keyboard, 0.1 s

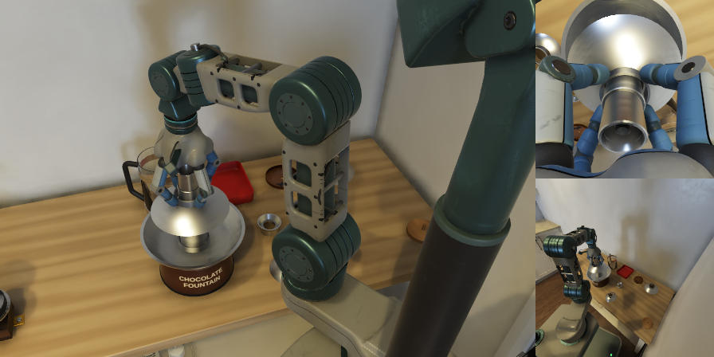R -145 676 750, 0 100 0, -65 0 76, 54, tips 0 -36 157, 36 0 157, 0 37 157, -37 0 157. Camera 914, 2 65 76, 100 -2 0

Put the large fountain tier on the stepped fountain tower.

> f7 x15
